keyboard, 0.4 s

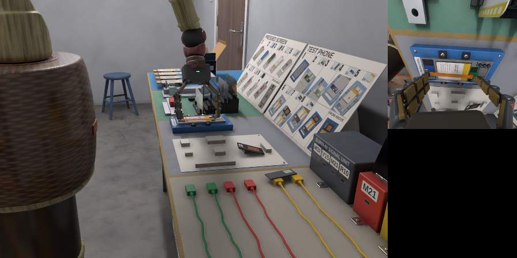R 18 375 1128, 7 90 -43, 97 5 25, 121. Camera 1217, 0 35 94, 100 0 0

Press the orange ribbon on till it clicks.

> r6
